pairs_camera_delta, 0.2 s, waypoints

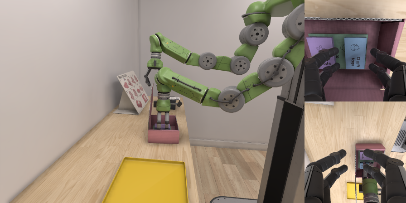R 8 -102 1063, -8 99 12, 100 8 -3, 33, tips 18 -25 147, 18 24 146, -18 25 147, -18 -25 147. L 53 128 907, -1 97 26, -6 26 -96, 62, tips 18 37 147, 18 -41 146, -18 -41 146, -18 38 147. Base. Camera 418, 1 -96 -26

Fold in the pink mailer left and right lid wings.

R: position x=+0 y=+0 z=+0 rotation rx=+0.1 ry=+0.0 rz=+0.0 grip=-1 index index_x=+0 index_y=+0 index_z=+0 middle middle_x=+0 middle_y=+0 middle_z=+0 ring ring_x=+0 ring_y=+0 ring_z=+0 | L: position x=+0 y=-30 z=-7 rotation rx=-0.1 ry=+0.0 rz=-0.1 grip=-3 thumb thumb_x=+0 thumb_y=+0 thumb_z=+0 index index_x=+0 index_y=+3 index_z=+0 middle middle_x=+0 middle_y=+2 middle_z=+0 ring ring_x=+0 ring_y=-1 ring_z=+0 | base forward=+0 left=+0 turn_left=+0.0
